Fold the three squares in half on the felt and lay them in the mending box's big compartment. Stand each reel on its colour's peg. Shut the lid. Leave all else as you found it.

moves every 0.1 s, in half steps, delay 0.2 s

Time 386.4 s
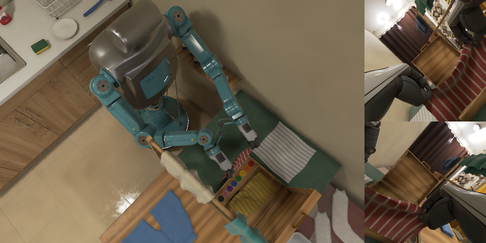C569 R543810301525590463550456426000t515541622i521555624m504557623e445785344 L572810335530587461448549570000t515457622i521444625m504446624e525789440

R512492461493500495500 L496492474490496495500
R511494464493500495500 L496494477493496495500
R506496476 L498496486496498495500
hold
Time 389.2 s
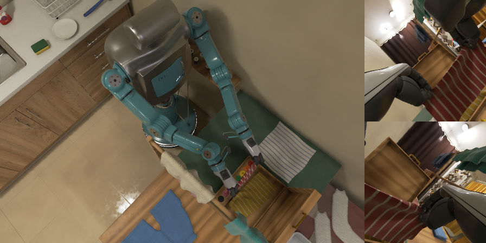C569 R545808281522587455539450422000t515541622i521555624m504557623e461788357 L576808314529583452457556571000t515457622i521444625m504446624e540789426

B517500501
B532501501
B545504500
B553505500
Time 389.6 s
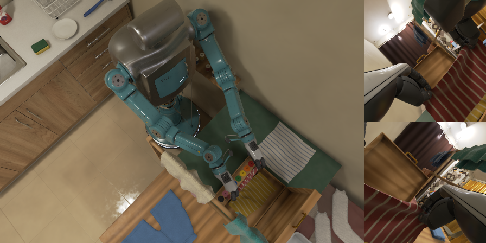C569 R549807276522586455538450422000t515541622i521555624m504557623e466788352 L580807308529583451458556571000t515457622i521444625m504446624e546789421

B554505500
B549505499
B539504499
B525503500
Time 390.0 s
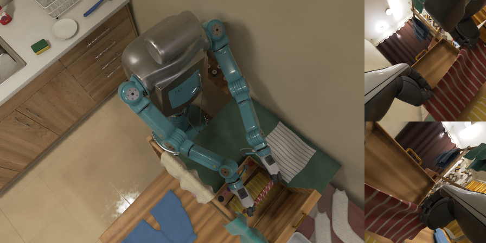C569 R566808259522587455538450422000t515541622i521555624m504557623e483788336 L597808292528583452458556571000t515457622i521444625m504446624e563789404

B510501500
hold
hold
hold
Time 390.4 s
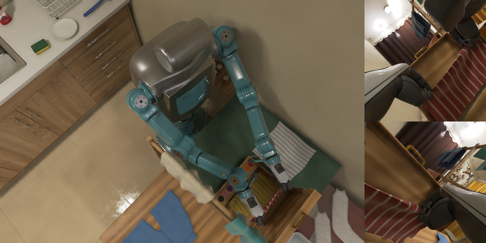C569 R571808254522587455538450422000t515541622i521555624m504557623e488788331 L602808287528583452458556571000t515457622i521444625m504446624e568789400

hold
hold
hold
hold
